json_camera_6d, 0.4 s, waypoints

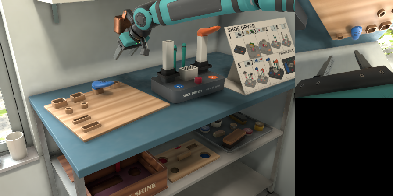R -94 -177 1076, -44 45 77, -74 30 -60, 65. Camera 471, -3 -91 -41
{"arm": {"position": [-0.094, -0.177, 1.076], "rotation": [0.506, 0.839, -0.202, -0.740, 0.301, -0.601], "gripper": 0.065}}

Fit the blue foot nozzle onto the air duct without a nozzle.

{"arm": {"position": [-0.195, -0.092, 1.113], "rotation": [0.527, 0.798, -0.294, -0.761, 0.289, -0.580], "gripper": 0.066}}
